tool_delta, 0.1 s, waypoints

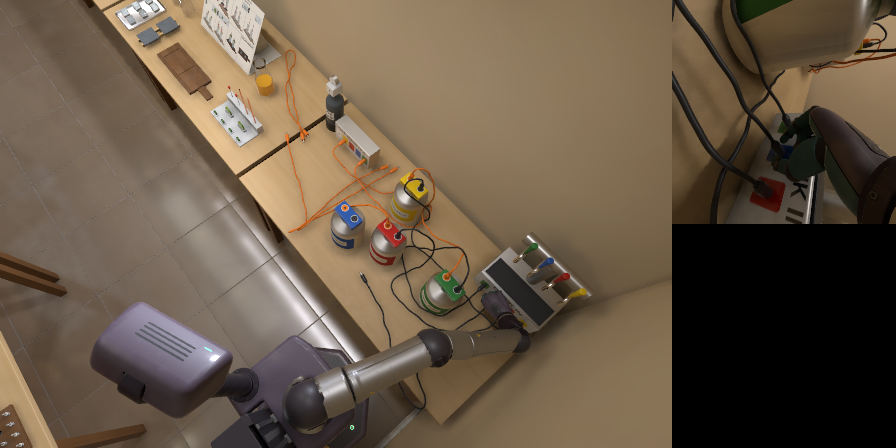R 552 1490 286, 45 82 37, -63 0 77, 12, tips 16 28 124, 15 66 125, 6 43 69, -10 41 60, -22 41 54. Base. Camera 2332, -1 93 37, 100 1 0

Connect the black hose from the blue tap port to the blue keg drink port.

R495501418501499500499t500500500i499499500m500500505r500500503l501498504 B500500500
